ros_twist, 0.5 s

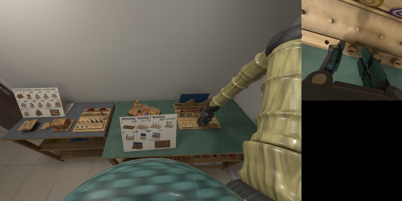R 595 -515 864, 0 -1 -100, -4 -100 1, 42. Base. Camera 131 -8 1665, 70 -5 -71, -8 -100 0

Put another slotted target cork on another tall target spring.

twist: {linear: {x: 0.002, y: -0.001, z: -0.031}, angular: {x: 0.00, y: 0.00, z: 0.00}}
gripper: {position: 0.042}
cmd_vel: {linear: {x: 0.000, y: 0.000}, angular: {z: 0.000}}
